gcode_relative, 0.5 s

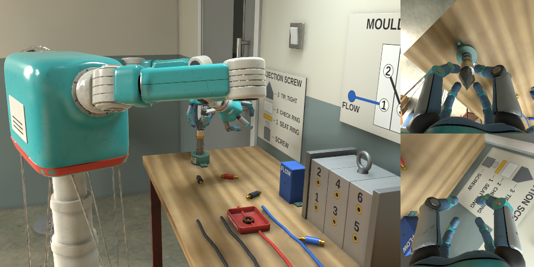R 528 -207 202, 81 13 -58, 59 -29 76, 48, tips 0 -31 123, 30 0 123, 0 31 123, -31 0 123. L 500 6 155, 0 -1 -100, 99 -16 0, 38, tips 0 26 123, 26 0 123, 0 -26 123, -26 0 123. Base. Camera -332 -1177 520, 55 79 -27, 82 -57 0

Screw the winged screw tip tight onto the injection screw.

T1 G91 G1 X0.0 Y0.0 Z0.0 A0.0 B0.0 C0.0 S48.5
T2 G91 G1 X-0.6 Y0.4 Z0.1 A0.5 B0.0 C48.3 S15.7
T2 M100 (thumb) 0.0 -10.4 0.2
T2 M100 (index) -14.8 0.0 0.2
T2 M100 (middle) 0.0 10.9 1.0
T2 M100 (ring) 13.3 0.0 0.8
